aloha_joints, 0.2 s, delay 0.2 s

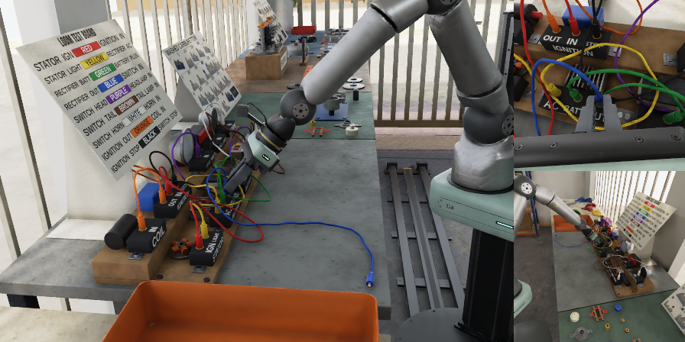R joints 8 28 -19 106 16 3 -4, 623 -278 64, 58 -38 -72, -55 -84 0, 10. Torso joints 425. Base. Camera 1241 560 527, -59 -71 -39, -75 65 -5
[0.140, 0.495, -0.333, 1.858, 0.287, 0.057, -0.073, 0.09, 0.425, 0.000, 0.000, 0.000]

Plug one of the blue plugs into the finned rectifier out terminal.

[0.156, 0.516, -0.315, 1.858, 0.288, 0.045, -0.074, 0.00, 0.424, 0.000, 0.000, 0.000]
